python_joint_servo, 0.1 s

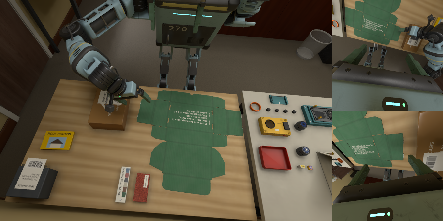R joints 99 49 -65 95 -77 91 -133, 508 -221 167, -14 41 -90, -7 -91 -41, 110. L joints 156 -11 -82 48 -64 112 -113, 450 -88 493, 8 0 -100, 0 -100 0, 110. Torso joints 405. Base. Camera 893 -110 805, -48 3 -88, -4 100 5
right.servo_j([1.729, 0.861, -1.135, 1.658, -1.347, 1.592, -2.324])
right.gripper.move(0.110)
left.servo_j([2.722, -0.193, -1.426, 0.846, -1.119, 1.959, -1.969])
left.gripper.move(0.110)
torso.move(0.405)
base.move(0.000, 0.000, 0.000)

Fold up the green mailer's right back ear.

right.servo_j([1.822, 0.766, -1.260, 1.612, -1.433, 1.590, -2.249])
left.servo_j([2.722, -0.193, -1.426, 0.848, -1.118, 1.958, -1.968])
